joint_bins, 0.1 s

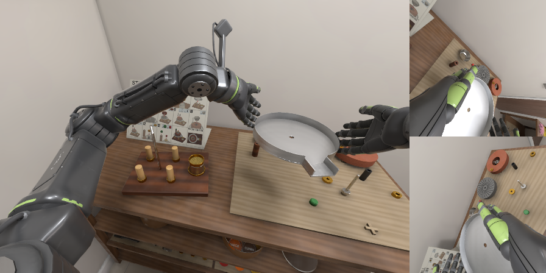R joints 64 15 -20 119 46 -106 138, 507 -43 356, 39 90 -18, 66 -41 -63, 28, tips 56 104 74, 27 144 96, 5 151 105, -18 145 97, -40 122 85. L joints 89 46 -58 118 69 -70 154, 511 54 359, 36 -92 -17, -69 -38 62, 30, tips 55 -104 74, 26 -144 97, 4 -153 102, -18 -145 98, -40 -123 85. Torso joints 361. Base. Head 28 36. Camera 100 41 526, 72 38 -58, 47 -89 0

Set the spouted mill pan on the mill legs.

131 128 129 125 131 127 127 76 128 128 128 128 128 128 128 128 128 128 128 128 128 128 128 134 129 124 127 131 129 129 77 128 128 128 128 128 128 128 128 128 128 128 128 128 128 128 123 128 128 128 128 128
